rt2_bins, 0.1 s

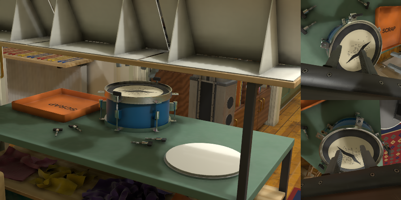R 450 -91 1042, 6 19 -98, -100 -4 -7, 45. L 523 103 1054, 15 -43 -89, -24 -89 38, 45. Base. Camera 1731 1102 1386, -75 -61 -27, -64 77 3

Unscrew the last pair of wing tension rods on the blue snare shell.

0 113 137 124 123 129 131 151 135 121 125 136 117 96 151 128 128 128
